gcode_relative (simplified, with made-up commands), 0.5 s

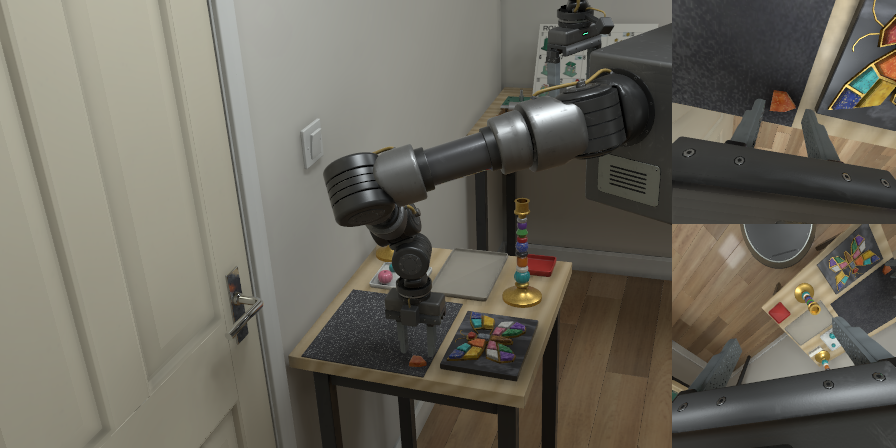R 315 -32 484, 0 0 -100, 0 100 0, 110. L 360 390 40, 0 0 -100, -87 -49 0, 45. Camera -698 1339 989, 73 -54 -42, -62 -78 -9

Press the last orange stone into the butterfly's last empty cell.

T2 G91 G1 X0.5 Y-0.3 Z-17.7
